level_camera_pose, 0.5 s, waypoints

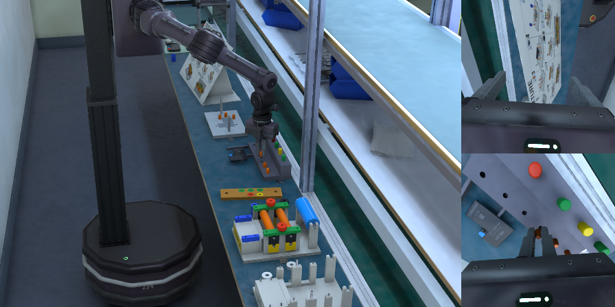R 109 1183 2184, 0 100 0, 88 0 -48, 11. L -76 922 2887, 0 100 0, -99 0 -11, 110. Base. Camera 1238, 0 48 88, 100 0 0
R527796796500600500588500452011 L481730972500600500401500489110 B500500500

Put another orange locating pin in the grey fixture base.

R520792822500600500588500452000 L481731972500600500401500489110
